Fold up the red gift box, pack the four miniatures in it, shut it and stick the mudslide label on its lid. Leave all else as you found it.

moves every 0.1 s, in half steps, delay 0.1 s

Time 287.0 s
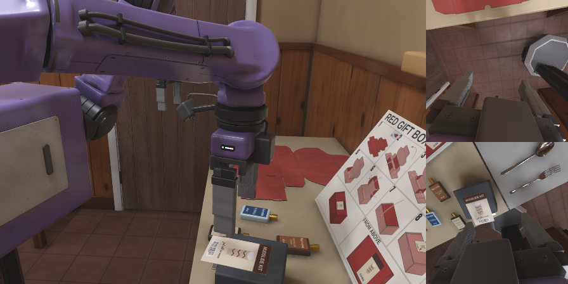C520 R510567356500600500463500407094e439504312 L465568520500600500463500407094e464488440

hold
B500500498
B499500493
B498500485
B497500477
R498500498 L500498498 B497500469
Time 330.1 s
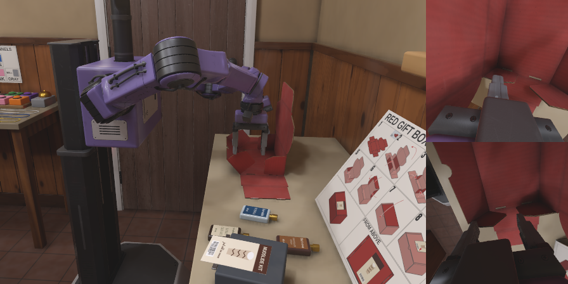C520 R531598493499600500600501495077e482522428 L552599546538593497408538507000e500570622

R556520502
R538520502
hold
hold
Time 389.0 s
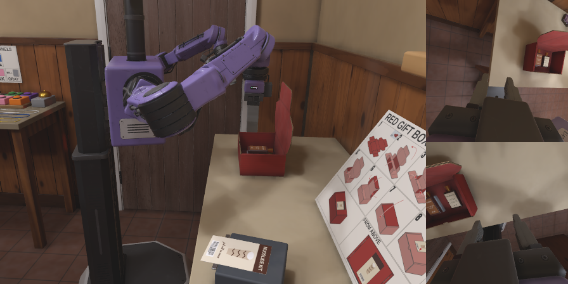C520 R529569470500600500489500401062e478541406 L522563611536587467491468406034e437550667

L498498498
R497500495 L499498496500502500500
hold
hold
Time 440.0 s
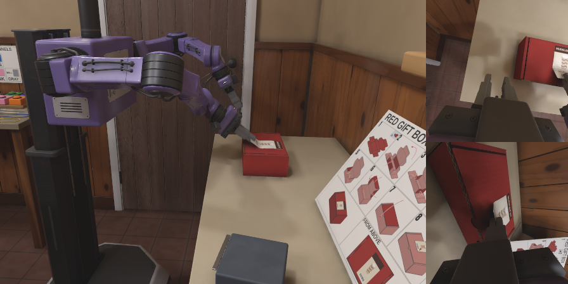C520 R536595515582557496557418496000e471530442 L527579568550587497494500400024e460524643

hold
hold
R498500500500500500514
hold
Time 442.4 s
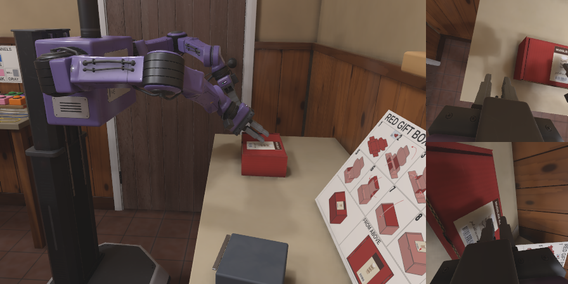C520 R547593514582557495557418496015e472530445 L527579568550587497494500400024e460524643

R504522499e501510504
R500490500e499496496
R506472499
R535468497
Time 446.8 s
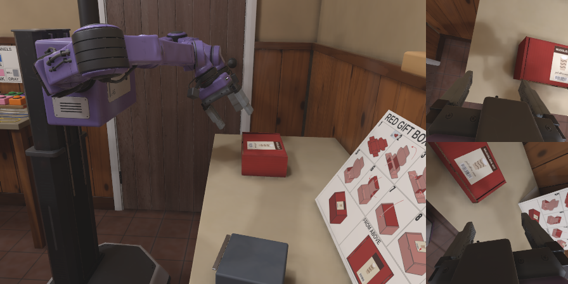C520 R518568483558582497575446461094e448515411 L527579568550587497494500400094e460524643

done
